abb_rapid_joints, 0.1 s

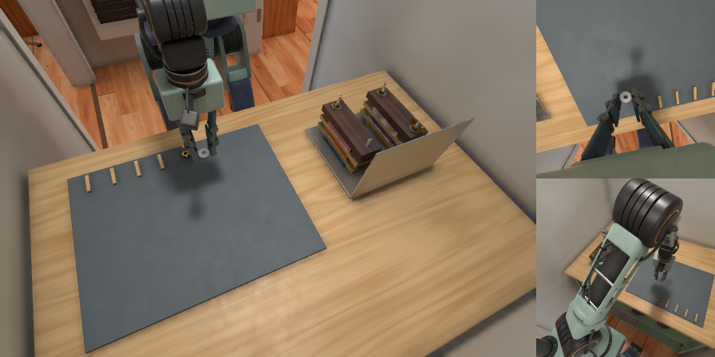R joints 29 35 18 111 -18 37 1, 475 -114 122, 0 -1 -100, -1 -100 1, 24. Torso joints 411. Base. Camera 862 -169 605, -47 26 -84, 41 91 5
MoveAbsJ [28.8,34.9,18.1,110.8,-18.0,37.1,1.1], vmax, fine, tool0;
g_MoveTo 23.7;
Set_torso [410.7];
Set_base [0.0,0.0,0.0];

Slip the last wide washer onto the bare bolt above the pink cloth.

MoveAbsJ [22.7,34.6,18.4,109.4,-17.1,38.7,6.4], vmax, fine, tool0;
g_MoveTo 14.0;
Set_base [-0.1,-0.1,0.0];
